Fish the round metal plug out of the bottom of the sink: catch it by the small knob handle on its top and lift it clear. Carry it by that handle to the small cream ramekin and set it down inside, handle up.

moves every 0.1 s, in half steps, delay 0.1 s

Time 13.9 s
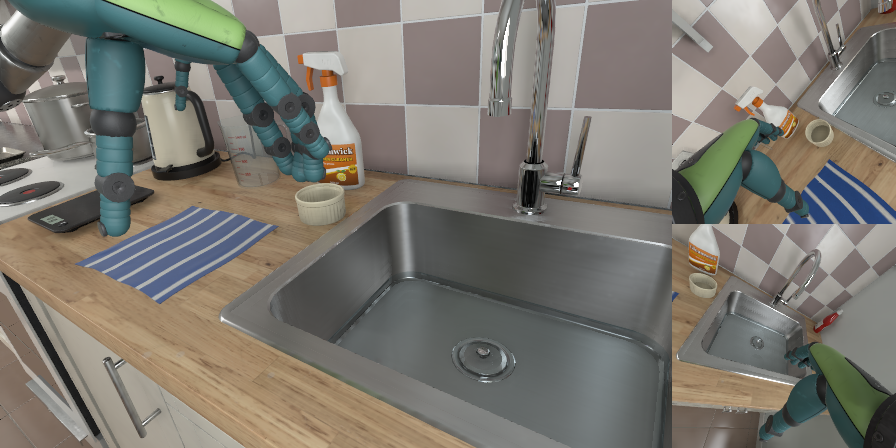C526 R480522314500600500583500556096t515488623i521606624m504606625r487607622l472604602e461506220 L453523422500600500418500443096t515512623i521394624m504394625r487393622l472396602e358509434

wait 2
Li501500500r500511501l500502501
Li502500500m501500500r500542494l502524507
Li502500500m502500500r502563467l506554496
Lr503550448l507561468
Ll505538455
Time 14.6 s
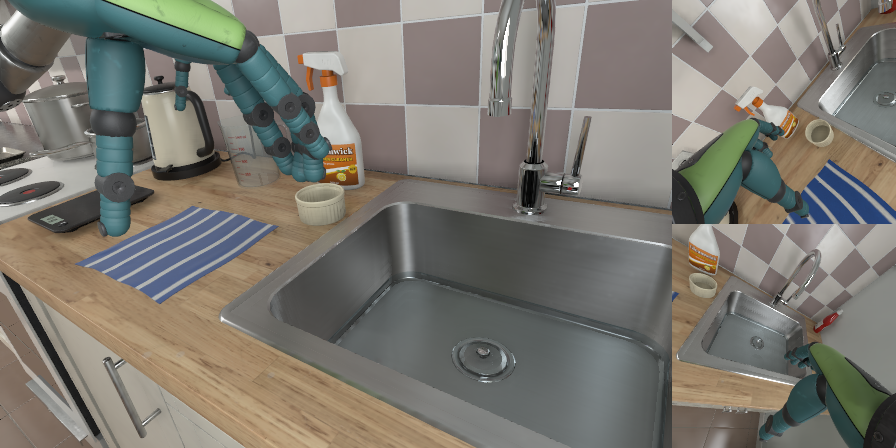C526 R480522314500600500583500556096t515488623i521606624m504606625r487607622l472604602e461506220 L453523422500600500418500443096t515512623i523395624m505394625r488450602l476438605e358509434

Ll501511465
Ll500500486
Li500502501r500499495l500498494
L505502497t500499500i500504501
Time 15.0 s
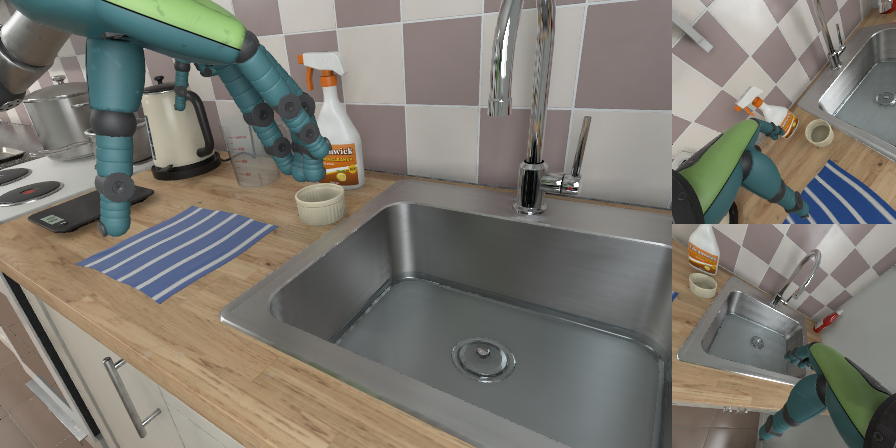C526 R480522314500600500583500556096t515488623i521606624m504606625r487607622l472604602e461506220 L453523422500600500418500443096t515512623i523395624m506394625r490460570l478462563e358509434

L514504492t500489503i500508502m500506501r500500496l501499497
L527508483500502500500t500498501i501502501m500503500r500500499l500500499
L539512476t500492502i500502500m500502500
L555518467501504497500t500483502i500507501m500506500r500500498l500500498
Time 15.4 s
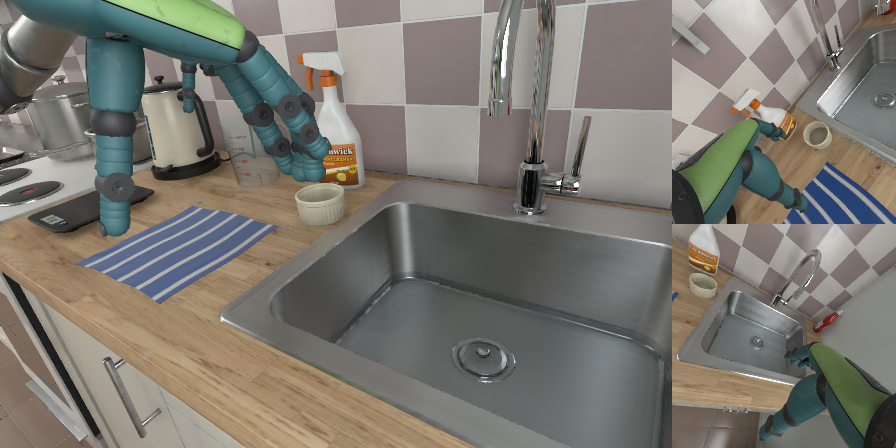C526 R480522314500600500583500556096t515488623i521606624m504606625r487607622l472604602e461506220 L457525419500600500417500444093t515507625i524400626m506398626r490460566l479461559e365513433

L570524457503506496500t500501500i500499500m500501500r499500500l501500500
L579532452501508497500r500500501
L581536448501510497500i500495499r500500501l500500501
L581540448503510496500
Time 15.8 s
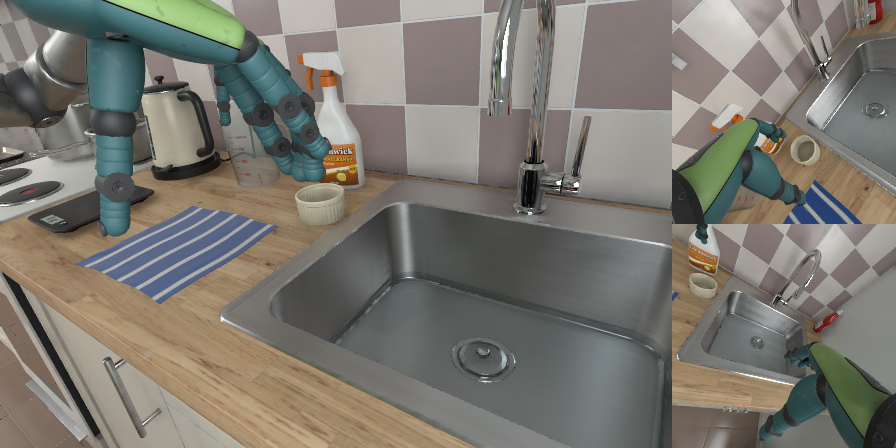C526 R480522314500600500583500556096t515488623i521606624m504606625r487607622l472604602e461506220 L473531410502600500414502448091t515505625i524399626m506399626r490460566l479461559e382520428

L579544449503510496500
L579548452502510495500
L577552453502510495500
L573558455502512495500e547524465
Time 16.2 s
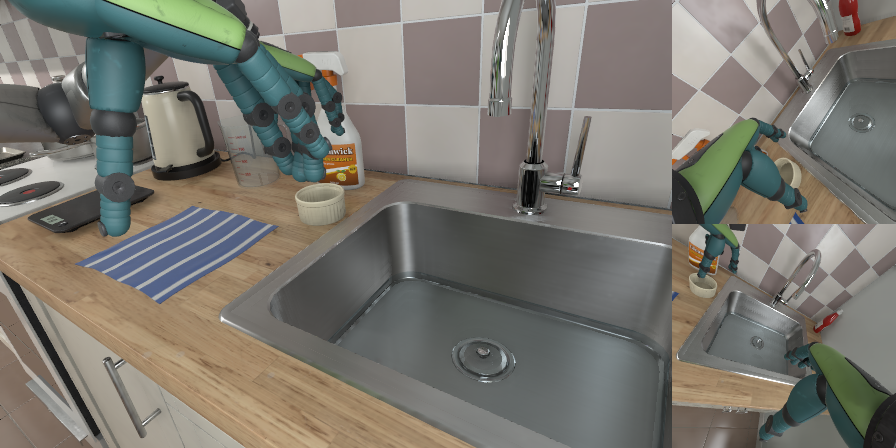C526 R480522314500600500583500556096t515488623i521606624m504606625r487607622l472604602e461506220 L491541399505600502411505455093t515507625i523401626m506399626r490460566l479461559e396527420

L570564457502512495500e541524466
L568568458502512495500e539526463
L565572460502510495500
L563576461502510495500
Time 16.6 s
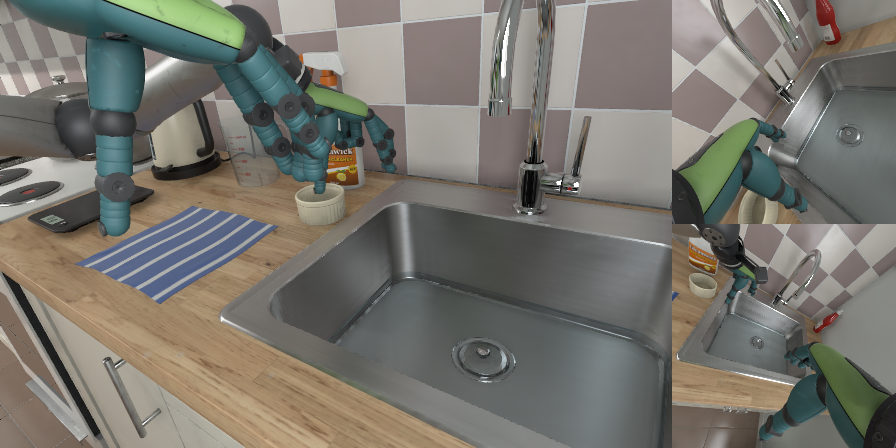C526 R480522314500600500583500556096t515488623i521606624m504606625r487607622l472604602e461506220 L507555390508600502407508464093t515507624i523401626m506399626r490460566l479461559e405532411

L559576463502510495500
L558578464502510495500
L557582466503508496500
L555584467503508496500
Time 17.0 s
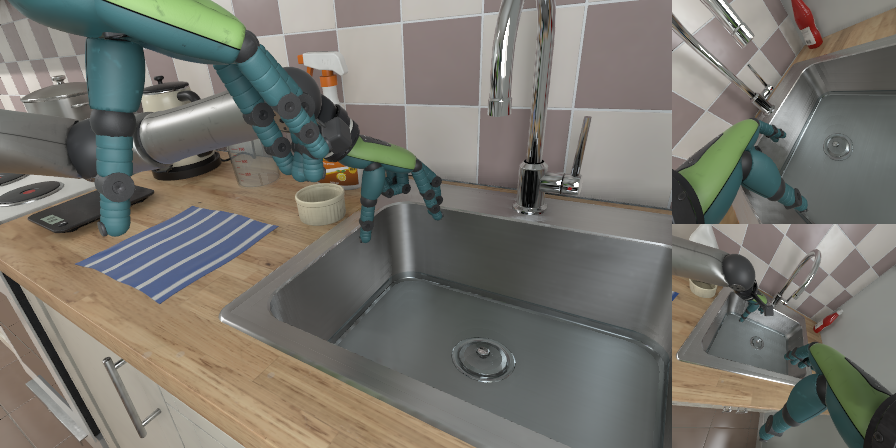C526 R480522314500600500583500556096t515488623i521606624m504606625r487607622l472604602e461506220 L520572381510599503405511471093t515507624i523400626m506399626r490460566l479461559e413538400

L550584470500508496500
L543580474500504496500
L537574480e526512452
L528562485
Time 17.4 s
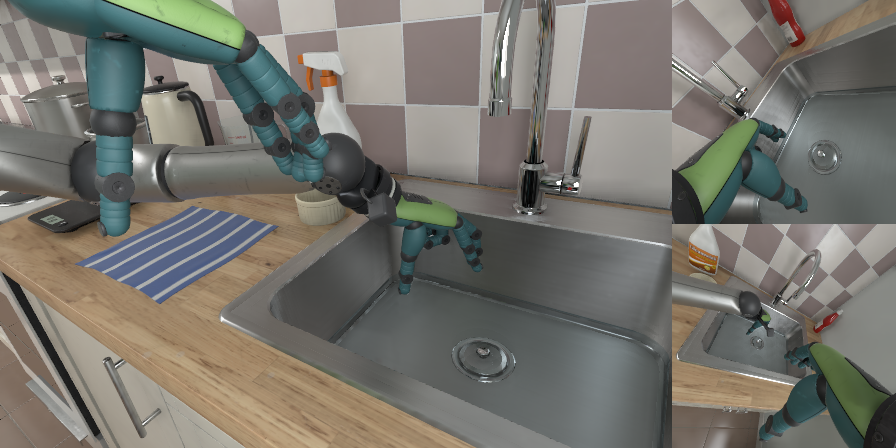C526 R480522314500600500583500556096t515488623i521606624m504606625r487607622l472604602e461506220 L531590375512599503404512475093t515507624i523400626m506399626r490460566l479461559e419542388

L522550490
L515538494
L509526495
L504514498
